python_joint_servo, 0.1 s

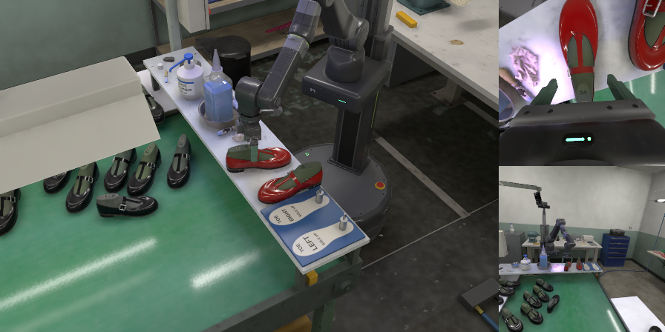R joints -3 53 68 0 60 -134, 659 -33 78, 0 0 -100, 68 73 0, 97. Torso joints 497. Base. Camera 1737 716 1243, -59 -42 -69, -57 82 -1
arm.servo_j([-0.053, 0.916, 1.187, 0.001, 1.039, -2.336])
arm.gripper.move(0.097)
torso.move(0.497)
base.move(0.000, 0.000, 0.000)

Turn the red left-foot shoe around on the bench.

arm.servo_j([-0.054, 0.962, 1.200, 0.004, 0.977, -2.331])
